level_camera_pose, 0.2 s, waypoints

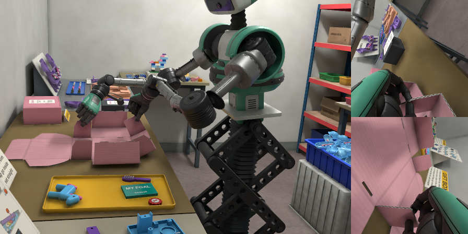R -359 438 1463, -60 79 -15, 25 1 -97, 0, tips 18 37 106, 19 51 108, 7 45 63, -10 43 56, -22 42 51. L -146 423 1525, -40 91 -9, 25 1 -97, 0, tips 17 -37 106, 20 -50 108, 7 -45 63, -10 -43 56, -22 -42 51. Base. Camera 495, 2 25 97, 100 -6 0
R410609616440579485525501403000t500500500i500500500m500500500r500500500l500500500 L463606631460591491525501403000t500500500i500500500m500500500r500500500l500500500 B500500500

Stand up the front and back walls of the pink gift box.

R413610619444582489519500402000t502515490i503485488r500499500 L462606631458591493519501402000t503484490i503516488r500501500l501500500
